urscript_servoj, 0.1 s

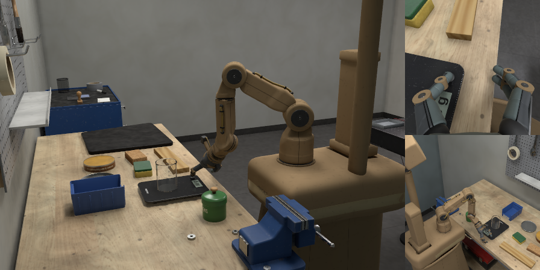R joints 24 50 132 -140 55 -107, 289 -249 34, 13 -71 -69, -97 -23 5, 66, tips 0 -41 120, 10 40 121, -10 40 120. Torso joints 537. Camera 722 1049 580, -31 -91 -29, -95 33 -2
servoj([0.4119, 0.8700, 2.2972, -2.4377, 0.9644, -1.8712])
rq_move(95)
set_thumb([0.000, -0.041, 0.120])
set_index([0.010, 0.040, 0.121])
set_middle([-0.010, 0.040, 0.120])
set_torso([0.537])

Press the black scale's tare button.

servoj([0.4128, 0.8882, 2.2881, -2.4473, 0.9702, -1.8630])
rq_move(94)
